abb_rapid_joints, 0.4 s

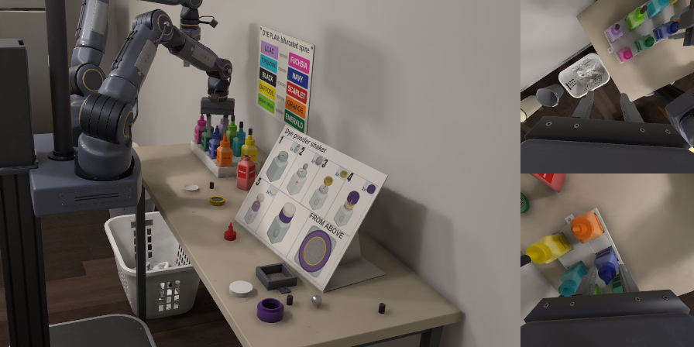R joints -57 71 -37 67 22 62 138, 485 137 958, 0 0 -100, -93 37 0, 41. L joints 22 18 11 77 -23 82 -44, 464 399 1152, 0 0 -100, -58 -82 0, 49. Torso joints 583. Base. Camera -195 -1739 1582, 39 85 -36, 92 -39 6
T_ROB_R: MoveAbsJ [-57.0,71.3,-36.9,67.0,21.7,62.1,138.3], vmax, fine, tool0;
T_ROB_R: g_MoveTo 41.4;
T_ROB_L: MoveAbsJ [22.3,18.2,11.4,77.0,-23.5,81.8,-44.1], vmax, fine, tool0;
T_ROB_L: g_MoveTo 48.8;
Set_torso [582.6];
Set_base [0.0,0.0,0.0];

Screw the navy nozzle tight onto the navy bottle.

T_ROB_R: MoveAbsJ [-51.9,68.1,-25.9,67.2,9.5,60.3,94.6], vmax, fine, tool0;
